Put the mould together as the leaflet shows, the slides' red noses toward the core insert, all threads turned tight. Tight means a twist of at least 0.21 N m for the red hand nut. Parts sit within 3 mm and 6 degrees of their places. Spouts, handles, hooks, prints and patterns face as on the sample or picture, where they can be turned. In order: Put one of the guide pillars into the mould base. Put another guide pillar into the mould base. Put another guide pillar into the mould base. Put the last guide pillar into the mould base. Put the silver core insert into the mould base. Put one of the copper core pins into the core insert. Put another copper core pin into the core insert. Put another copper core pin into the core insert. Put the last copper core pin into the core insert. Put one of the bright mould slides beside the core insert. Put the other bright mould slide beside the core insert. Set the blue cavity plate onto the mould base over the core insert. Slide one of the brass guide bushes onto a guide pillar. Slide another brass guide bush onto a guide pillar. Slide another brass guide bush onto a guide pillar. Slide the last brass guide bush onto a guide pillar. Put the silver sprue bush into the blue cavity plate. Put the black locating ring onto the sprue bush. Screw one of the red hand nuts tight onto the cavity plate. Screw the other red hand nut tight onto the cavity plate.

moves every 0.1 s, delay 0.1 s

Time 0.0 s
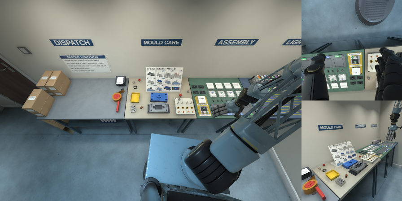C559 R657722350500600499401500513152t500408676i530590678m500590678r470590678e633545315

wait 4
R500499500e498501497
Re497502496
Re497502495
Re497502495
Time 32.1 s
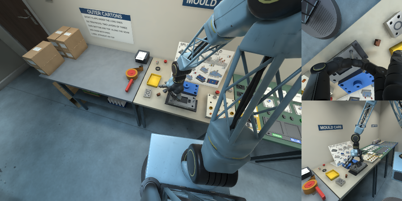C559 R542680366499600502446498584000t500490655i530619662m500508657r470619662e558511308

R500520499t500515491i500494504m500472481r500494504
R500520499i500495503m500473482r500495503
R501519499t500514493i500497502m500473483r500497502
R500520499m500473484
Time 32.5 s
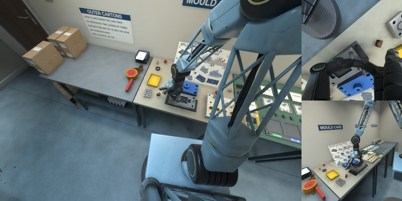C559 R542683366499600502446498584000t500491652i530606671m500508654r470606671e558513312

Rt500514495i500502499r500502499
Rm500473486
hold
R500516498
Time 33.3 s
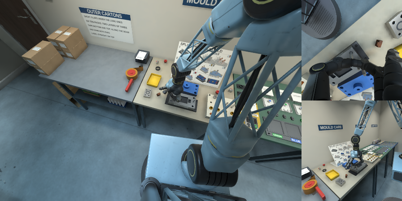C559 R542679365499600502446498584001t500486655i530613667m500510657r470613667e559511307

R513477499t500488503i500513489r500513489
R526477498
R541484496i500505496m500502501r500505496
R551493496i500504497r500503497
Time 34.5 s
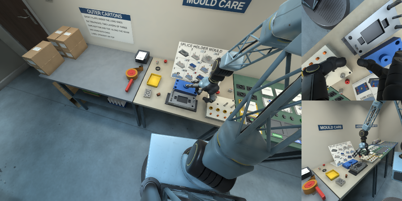C559 R598674360498600502446497584028t500473658i530623659m500525660r470625657e581509297

R554505495
R554505495
R554505495
R555505495
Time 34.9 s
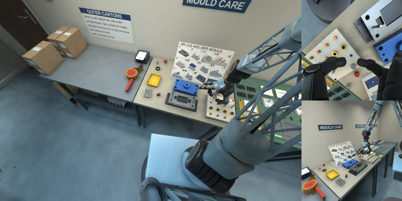C559 R620676358498600502446497584028t500473658i530623659m500525660r470625657e592512298

R554507495
R552510496
R542515496501500500500
R530517497
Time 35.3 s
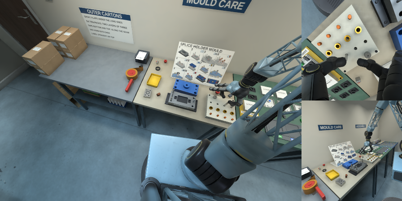C559 R641680357497600502446497584028t500473658i530623659m500525660r470625657e604517299

R515511498
R505504500
hold
R499500500500500499500
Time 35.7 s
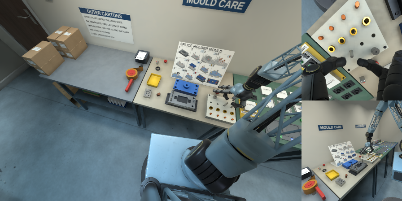C559 R645683356498600503446497584028t500473658i530623659m500525660r470625657e608519300

hold
hold
R499506500t500502500i500502498m500498500
R498512500t500505500m500495500
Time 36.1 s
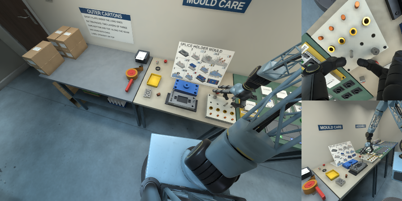C559 R645683356498600503446497584027t500474658i530623659m500524660r470625657e608520301

R497516500m500495500
R498515500t500504500m500495500
R500512500t500503500m500495500
R500509500t500503500m500495500
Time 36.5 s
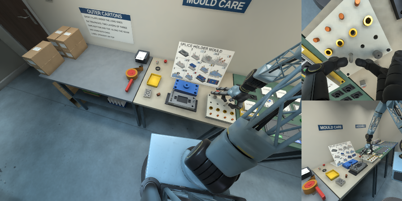C559 R644690356498600502446497584016t500479658i530622660m500518660r470625657e610523304

R500505500t500503500m500495500
Rt500504500m500495500
Rt500504500m500495500
R500499500t500499500m500499500
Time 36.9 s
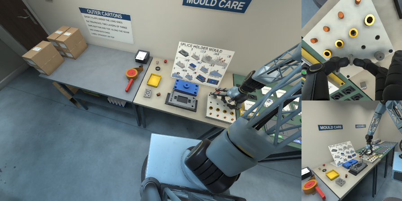C559 R644691356498600502446497584009t500481658i530622660m500514661r470625657e611523305

R500496500t500505496i500501499m500489493r500496503
R500492500t500512492i500497502m500479486r500493506
R500486500t500518488i500494505m500473480r500493506
R500482500t500517490i500492506m500475483r500492506
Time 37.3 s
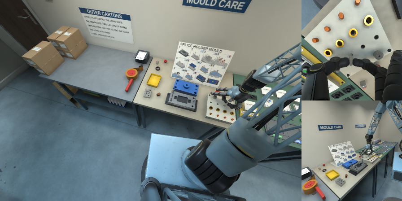C559 R644687356498600503446497584005t500482657i530615665m500511659r470618662e609522303

R500480499t500517490i500494504m500474482r500492506
R498478500500499500500i500496503r500492506
R487475503500495500500i500499501r500492505
R474474507500490500500r500492505
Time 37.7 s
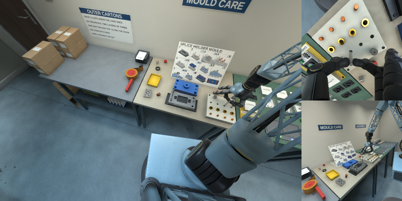C559 R641677357498600503442497581005t500483657i530608670m500511659r470608669e604517298

R459480511499486500500r500492505
R451489513499483500500r500492505
R447496514500481500500
R447499513500481500500
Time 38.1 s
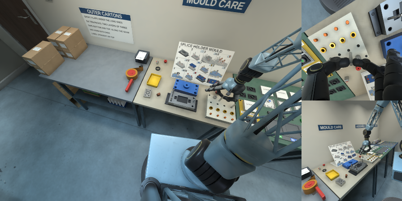C559 R624673362499600502426498567005t500483657i530609670m500511659r470601674e595512296

R447500513500481501500
R447500515500481501500
R447502514500481501500
R447505513500483500500
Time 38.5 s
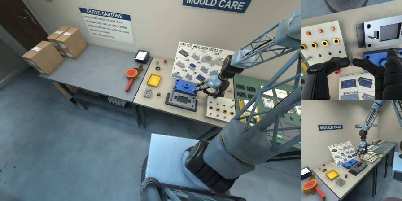C559 R601673367498600501410498544005t500483657i530609670m500511659r470600675e588512299

R456510511500486500500
R468513508500490501500
R484510504500494501500
R494504501
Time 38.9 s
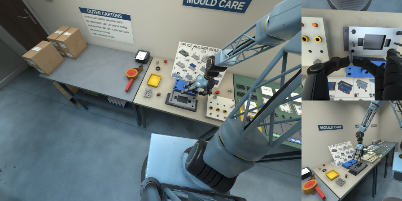C559 R587678371498600500405498530005t500483657i530609670m500511659r470599675e585513305

hold
hold
R501500500
hold
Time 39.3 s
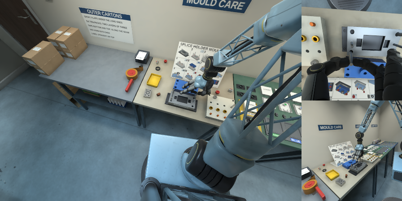C559 R587678371498600501404497529005t500483657i530609670m500511659r470599675e586513305

R500501500501500501500
R499504500502500502500
R499506499
R500508500
R500508500500500501500
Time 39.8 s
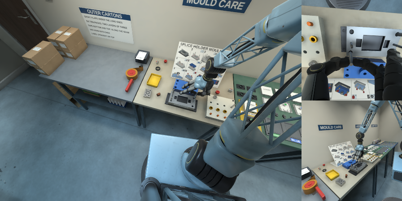C559 R587680371496600502405495529005t500483657i530609670m500511659r470599675e587514306

R500509500
R501508500
R500507500
hold
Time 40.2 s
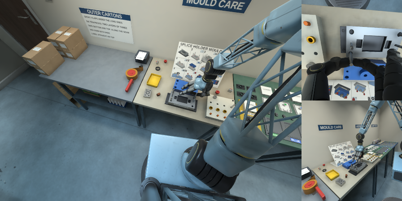C559 R587682371495600502405495529005t500483656i530609670m500512659r470599675e589515307

hold
R500503500t500513494i500499500m500479488
R500501500t500504498i500499500m500492496
R500499500t500499500i500501500m500499500
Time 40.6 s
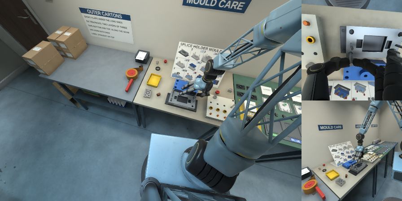C559 R587682371495600502405495529005t500483656i530607671m500512659r470599675e589515307

R500495500i500501500m500501500
R500484500t500499500i500501500
R500475500m500500499
R500480499t500497499m500502499
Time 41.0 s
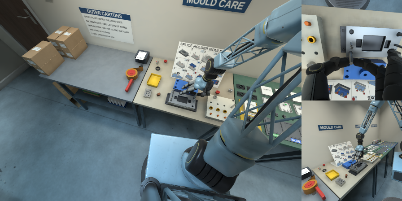C559 R587678371495600502405494529009t500481657i530609670m500513659r470599675e587513302

R500493499t500497500i500507495m500505500r500511493
Rt500498501i500511491m500505501r500518488
Ri500510492m500504501r500519487
R500500500500500499500t500502501i500511490m500499501r500517487
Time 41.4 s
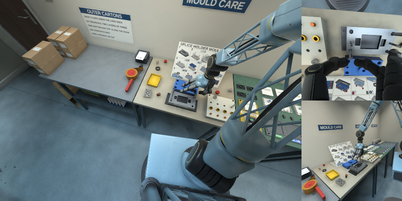C559 R587675370495600502405494529015t500479657i530614666m500517659r470611667e586512301

R500501501499500498500t500506501m500496501
R500502501498500497500m500495500
R501502501t500505500m500495500
R500503500t500504500m500495500
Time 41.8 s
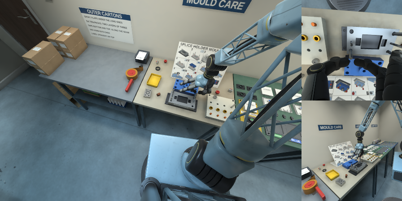C559 R587675371498600501404498529006t500484658i530619662m500514660r470624657e585512303

R500503500t500503500m500495500
R500504500t500504500m500495500
R500508500t500504500m500496500
R500513499t500504500
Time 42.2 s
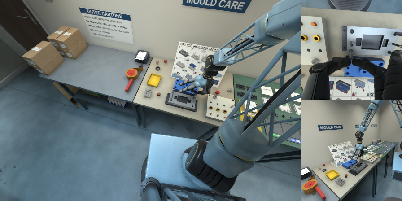C559 R587677371498600501404498529000t500487658i530619662m500509660r470624657e585513304

R500517499t500502498i500505495m500494497r500499501
R499520499t500508495i500502498m500484490r500494505
R499521499t500514491i500499501m500474483r500493506
R499520499t500516491i500495504m500472481r500492506
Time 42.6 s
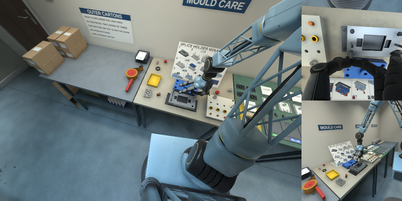C559 R587681371498600501404498529000t500489655i530618663m500507657r470622660e586515308

R500520499i500494504r500492506
R500519499i500494504m500473483r500492506
R500519499i500495504m500473484r500492505
R500519499t500514494i500492505r500492505
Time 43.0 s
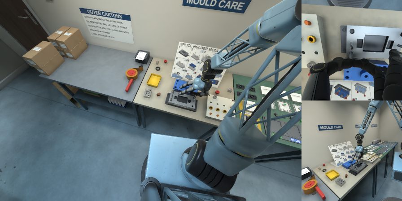C559 R587683372498600501404498529000t500490652i530610668m500507654r470611668e587516310

Rt500514495r500492505
Ri500496502r500492505
R500516498i500498501m500474486r500493504
R500505498t500507499i500505497m500483493r500502499
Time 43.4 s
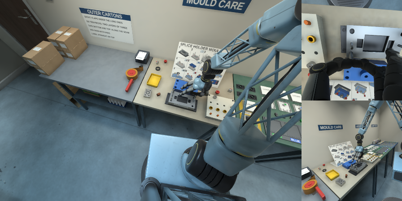C559 R587683372498600501404498529000t500490652i530604672m500507654r470603673e587516310

R500493498t500494504i500514490m500502502r500515490
R500485499t500484506i500515490m500516504r500523484
R502479499t500484505i500514490m500518503r500516489
R513477496t500488503i500510492r500511491
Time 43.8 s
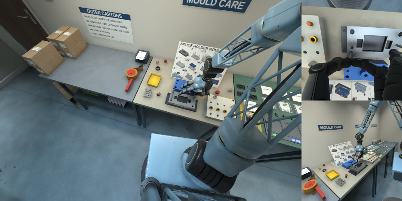C559 R587678371498600501404498529008t500482656i530617664m500514658r470618663e586513304

R528478493
R542485488500501500500i500503497
R551495486r500504496
R555503485t500499500i500502498
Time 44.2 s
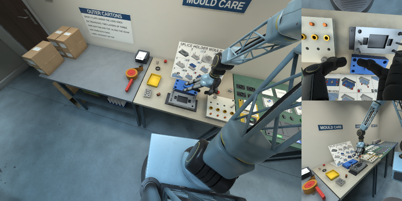C559 R600671367498600501405498530027t500474658i530623659m500524660r470621660e589511296

R556506485
R555507485i500504496
R555507485
R555507485
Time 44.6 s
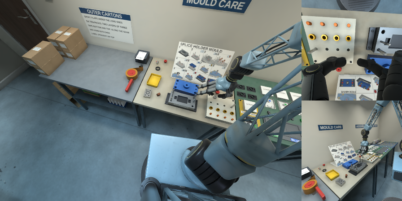C559 R623673361497600501405497530028t500473658i530622659m500525660r470622660e600514294

R555508485
R554509486i500503497
R552512485500500500500
R542516488i500503497
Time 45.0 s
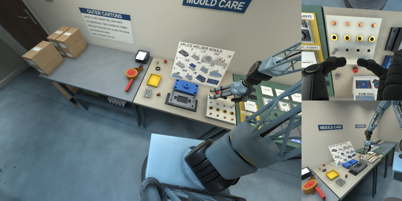C559 R645677355497600501405497530028t500473658i530622660m500525660r470622660e612518292

R531518491
R515513496
Ri500503497
R500500500
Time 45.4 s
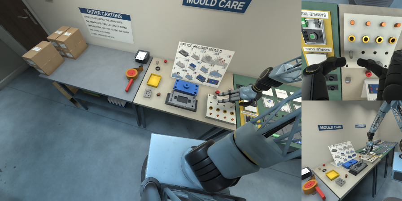C559 R656683352497600501405497530028t500473658i530621660m500525660r470622660e619522292

hold
R500501500t500502500i500505496m500499500r500503497
R499506501t500505500m500495500
R499512502
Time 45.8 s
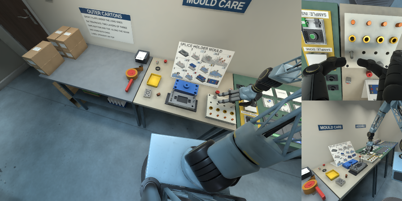C559 R656683352497600501405497530027t500474658i530622660m500524660r470621660e619523293

R499516502t500504500m500495500
R499516501t500503500m500495500
R499513500t500503500m500495500
R500509500t500503500m500495500
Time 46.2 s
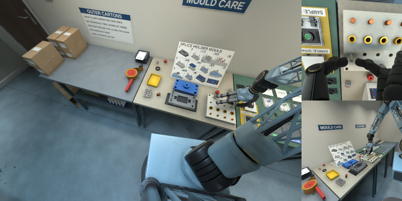C559 R656689353497600501405497530016t500478658i530625657m500518660r470621660e622526296

R500505500t500504500m500495500
Rt500504499m500495500
Rt500504499m500495500
R500499499t500505497i500498502m500491495r500502498
